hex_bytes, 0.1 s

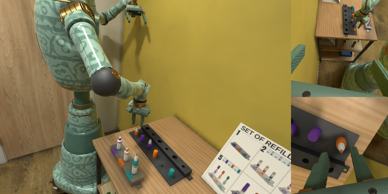R 24 543 721, 2 100 3, -94 1 33, 36. L -48 72 1251, 33 64 -69, -91 3 -41, 110. Base. Camera 636, 6 46 88, 99 -12 0

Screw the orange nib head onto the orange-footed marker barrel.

7F58058048027FA7D8ACA800800800800800800000800800800
